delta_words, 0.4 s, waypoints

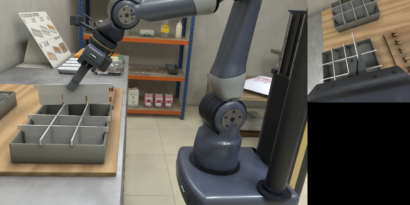R -194 199 658, -56 83 -5, -9 0 100, 2. Base. Camera 329, 2 33 94, 100 -7 0

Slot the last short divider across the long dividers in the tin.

R down 12 away 1 tipleft 1 close 2 B500500500
